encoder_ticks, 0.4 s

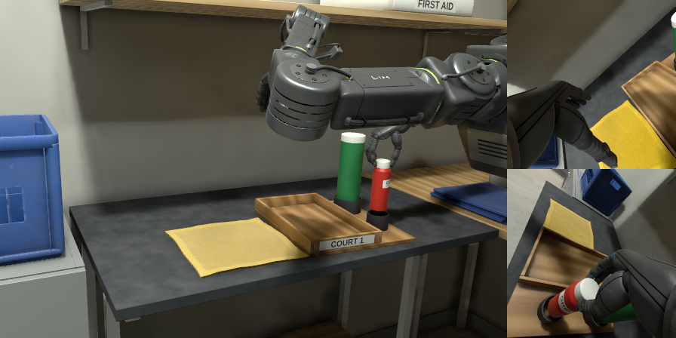R joints 103 24 -111 123 61 -43 54, 394 61 187, -1 1 -100, 50 87 0, 28, tips 12 18 104, 18 59 105, 3 59 105, -11 52 102, -23 54 92. L joints 138 96 -114 132 80 -81 37, 400 358 322, 0 0 -100, -100 -1 0, 81, tips 13 10 103, 18 -89 104, 3 -90 105, -11 -90 102, -24 -88 86. Torso joints 744. Base. Camera -520 908 468, 86 -45 -25, -46 -89 4
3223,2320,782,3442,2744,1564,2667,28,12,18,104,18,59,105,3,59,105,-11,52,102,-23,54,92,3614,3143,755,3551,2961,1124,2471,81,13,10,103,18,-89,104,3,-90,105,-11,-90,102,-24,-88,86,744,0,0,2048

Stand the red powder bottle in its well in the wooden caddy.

3150,2320,762,3422,2658,1579,2685,14,14,35,100,17,48,103,4,53,103,-11,53,102,-23,54,92,3614,3143,755,3551,2961,1124,2470,81,13,10,103,18,-89,104,3,-90,105,-11,-90,102,-24,-88,86,744,0,0,2048
